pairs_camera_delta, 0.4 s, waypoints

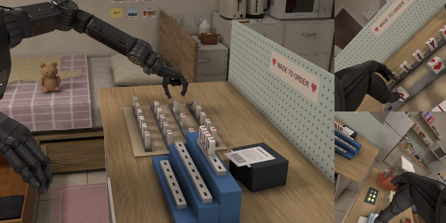R -220 94 615, -1 92 38, 99 5 -9, 81, tips 13 -10 103, 18 89 104, 3 90 105, -11 90 102, -24 88 86. L 32 -62 1552, 17 90 41, -97 23 -10, 36, tips 12 -15 105, 20 -63 105, 5 -64 105, -9 -34 55, -18 -32 50. Base. Camera 627, 1 -92 -38

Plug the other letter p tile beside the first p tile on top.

R: position x=+0 y=+0 z=+0 | L: position x=-1 y=+7 z=+14 rotation rx=-0.1 ry=+0.1 rz=-0.3 grip=+1 thumb thumb_x=+0 thumb_y=+0 thumb_z=+0 index index_x=+0 index_y=+0 index_z=+0 middle middle_x=+0 middle_y=+0 middle_z=+1 ring ring_x=+0 ring_y=+0 ring_z=-1 little little_x=+0 little_y=+0 little_z=+0 | base forward=+0 left=+0 turn_left=+0.0
